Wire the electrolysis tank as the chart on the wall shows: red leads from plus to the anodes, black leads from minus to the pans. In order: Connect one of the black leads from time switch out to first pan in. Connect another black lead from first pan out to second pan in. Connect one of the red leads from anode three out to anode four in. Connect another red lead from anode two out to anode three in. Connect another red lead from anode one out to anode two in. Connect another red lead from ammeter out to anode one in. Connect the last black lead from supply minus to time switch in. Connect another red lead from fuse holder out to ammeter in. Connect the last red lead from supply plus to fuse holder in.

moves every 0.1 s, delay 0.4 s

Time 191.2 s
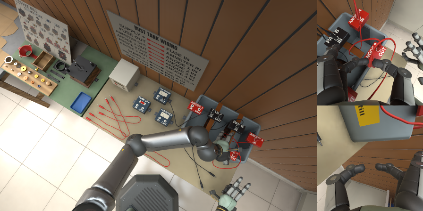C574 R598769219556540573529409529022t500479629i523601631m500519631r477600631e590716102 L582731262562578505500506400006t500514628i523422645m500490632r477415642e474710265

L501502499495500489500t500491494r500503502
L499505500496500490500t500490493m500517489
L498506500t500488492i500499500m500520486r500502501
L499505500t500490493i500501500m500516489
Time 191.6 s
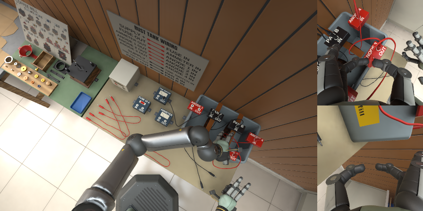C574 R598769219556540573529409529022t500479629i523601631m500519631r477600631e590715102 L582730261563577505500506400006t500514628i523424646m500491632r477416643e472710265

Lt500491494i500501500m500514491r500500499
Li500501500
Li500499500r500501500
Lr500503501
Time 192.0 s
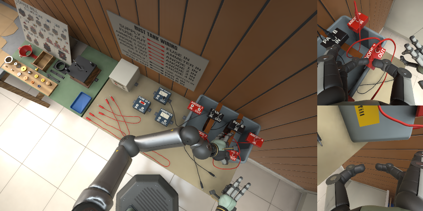C574 R598769219556540573528409529022t500479629i523601631m500519631r477600631e590715102 L582733261571571502500502400005t500514628i523423645m500491632r477419645e465715263

L499498500
L499497500
L499497499
hold
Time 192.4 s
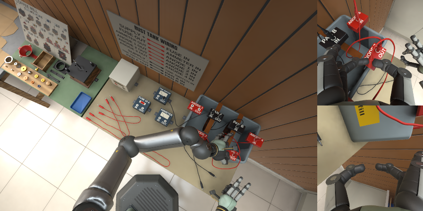C574 R598769219556540573528409529022t500479629i523601631m500519631r477600631e590715102 L582733261571571502500502400005t500514628i523423645m500491632r477420644e465716263

L500501499
L500505500
L499505500
hold
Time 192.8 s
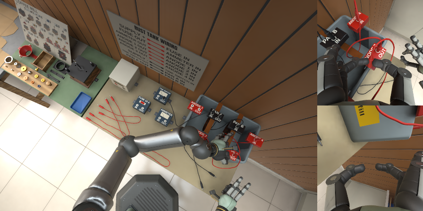C574 R598769219556540573528409529022t500479629i523601631m500519631r477600631e590715102 L582733261571571502500502400005t500514628i523423645m500491632r477422645e466715264

hold
hold
L499503499500500498500
L498507499500500497500
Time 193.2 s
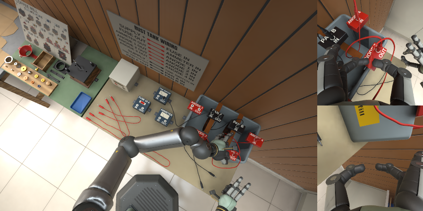C574 R598769219556540573528409529022t500479629i523601631m500519631r477600631e590715102 L583734262571571502500502400005t500514628i523423645m500491632r477422645e465716263

L497508499t500490494m500515491
L498506499t500489492i500499500m500518489
L498509499t500487491m500520487
R499499500 L497510499t500485490m500523484
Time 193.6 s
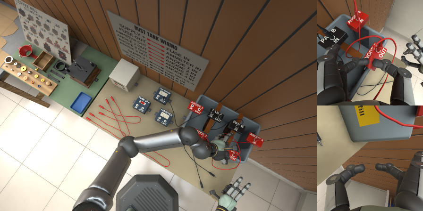C574 R598769219556540573529409529022t500479629i523601631m500519631r477600631e590715102 L582735262572570502500502400005t500514628i523423645m500491631r477422645e463718262

Lt500484489m500525482
L496509499t500483489m500528477
hold
hold
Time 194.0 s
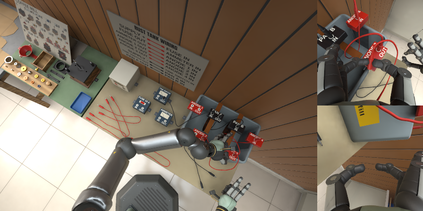C574 R598769219556540573528409529022t500479629i523601631m500519631r477600631e590715102 L583736261573568502501502400004t500513627i523422645m500491630r477422645e462718262

L498502499
L499495499
L499489499
L499483499500500499500t500485490m500526480
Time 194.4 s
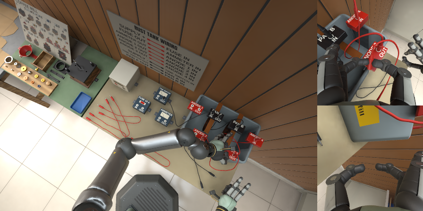C574 R598769219556540573528409529022t500479629i523601631m500519631r477600631e590715102 L583736261573568502501502400004t500513627i523422645m500491630r477422645e462719262

L498480499t500488492i500502500m500522484r500503501
L499480500t500491495i500503501m500517489r500505502
L499486500t500493496m500514491r500503501
Lr500500501
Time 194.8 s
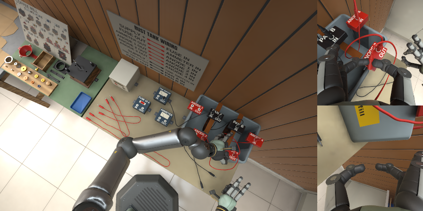C574 R598769219556540573529409529022t500479629i523601631m500519631r477600631e590715102 L582734262572569502501502400004t500513628i523422645m500491630r477422645e464717263

Li500499500r500498499
hold
hold
hold
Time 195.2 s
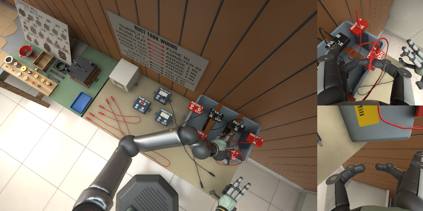C574 R598769219556540573528409529022t500479629i523601631m500519631r477600631e590715102 L582727261573569502500502400004t500513628i523424646m500491630r477426646e466714264

hold
hold
hold
Lt500492495i500499499r500499500
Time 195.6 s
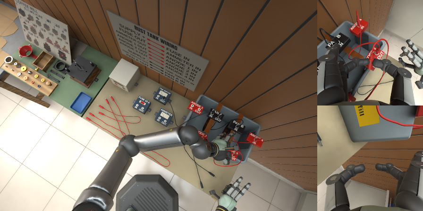C574 R598769219556540573528409529022t500479629i523601631m500519631r477600631e590715102 L582727261573569502500502400005t500514628i523423646m500492630r477424645e466714264

hold
hold
hold
L499491499501499496500
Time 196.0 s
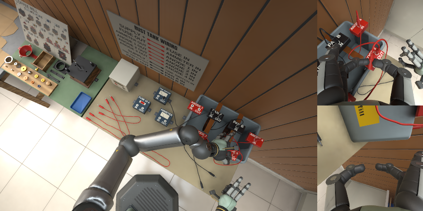C574 R598769219556540573528409529022t500479629i523601631m500519631r477600631e590715102 L582727261573569502500502400005t500514628i523423646m500492630r477424645e466714264

L498483499501498493500
L497473499500497489500
L497466500500496485500e483508498
L497463500501496484500t500491495m500515491
L497463500501496484500t500489493m500518488
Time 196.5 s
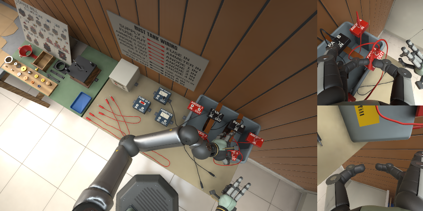C574 R598769219556540573529409529022t500479629i523601631m500519631r477600631e590715102 L582725261575566503501503400005t500514628i523422645m500491630r477423645e464716264

L498463499500496484500i500501500m500517489
L498465499500497484500t500491494m500515490
L498471499501497487500t500489493m500518488
L498479500500498490500t500487492m500521486
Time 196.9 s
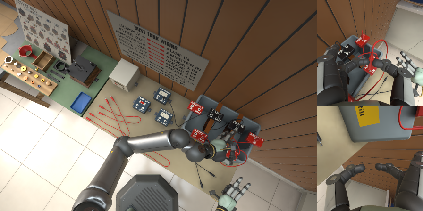C574 R598769219556540573528409529022t500479629i523601631m500519631r477600631e590716102 L582711262587549508507503400005t500514628i523422645m500491630r477423645e457719262

L499488500500499494500t500488492m500520486
Lt500491494i500502501m500515491r500502501
L499499499t500492495i500501501m500514492r500501501
Li500500501
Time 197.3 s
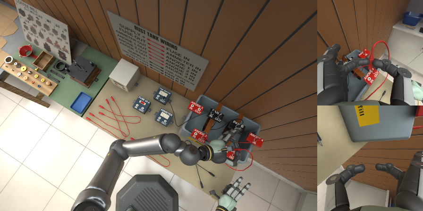C574 R598769219556540573528409529022t500479629i523601631m500519631r477600631e590716102 L581697262594531513513502401004t500514628i523423645m500492630r477423645e454723259

Li500499500r500499500
hold
B498498500
B490490499
